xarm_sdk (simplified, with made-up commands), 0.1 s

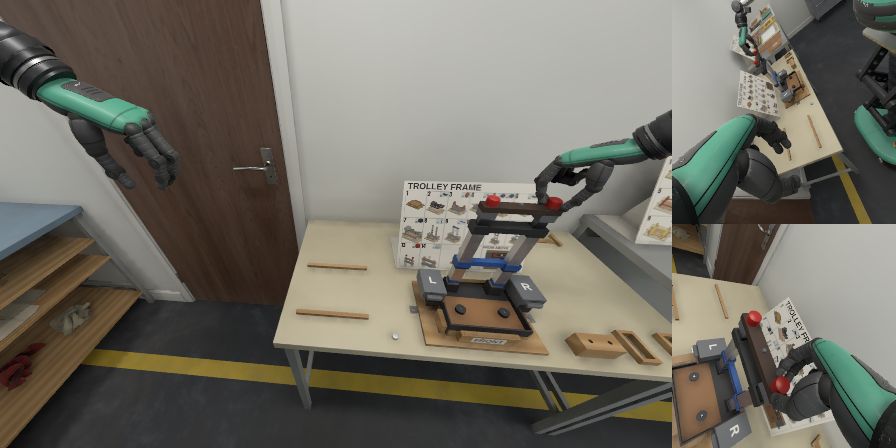R 548 -408 1120, -2 0 -100, 76 65 -1, 20, tips 15 29 125, 24 65 126, 6 64 125, -10 40 65, -22 39 59. L 409 335 1211, 0 0 -100, -17 99 0, 38, tips 15 -20 125, 24 -73 125, 7 -74 126, -10 -40 66, -21 -39 60. Base. Head 5 35. Camera 118 8 1373, 78 7 -62, 9 -100 -1
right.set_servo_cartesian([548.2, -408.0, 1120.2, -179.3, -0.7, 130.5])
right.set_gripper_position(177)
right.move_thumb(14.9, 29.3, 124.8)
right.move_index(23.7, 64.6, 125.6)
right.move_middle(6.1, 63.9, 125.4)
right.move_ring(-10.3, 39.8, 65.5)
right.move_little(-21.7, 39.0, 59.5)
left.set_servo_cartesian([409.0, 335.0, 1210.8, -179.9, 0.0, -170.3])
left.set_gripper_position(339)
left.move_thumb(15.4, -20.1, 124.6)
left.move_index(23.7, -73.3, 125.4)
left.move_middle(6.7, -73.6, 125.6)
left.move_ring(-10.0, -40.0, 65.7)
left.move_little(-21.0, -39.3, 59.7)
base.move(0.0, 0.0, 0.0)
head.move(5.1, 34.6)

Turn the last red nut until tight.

right.set_servo_cartesian([547.4, -407.0, 1121.2, -179.7, -0.5, 103.2])
right.set_gripper_position(9)
right.move_thumb(17.0, 48.9, 117.7)
right.move_index(22.7, 55.2, 122.8)
right.move_middle(6.1, 52.0, 121.4)
right.move_ring(-10.3, 39.8, 62.5)
right.move_little(-20.8, 39.0, 56.5)
left.set_servo_cartesian([408.1, 334.8, 1211.1, -179.9, 0.1, -170.3])
left.move_thumb(15.5, -19.5, 124.6)
left.move_ring(-10.1, -40.3, 65.0)
left.move_little(-20.8, -39.3, 59.8)
base.move(-0.3, -0.2, 0.0)
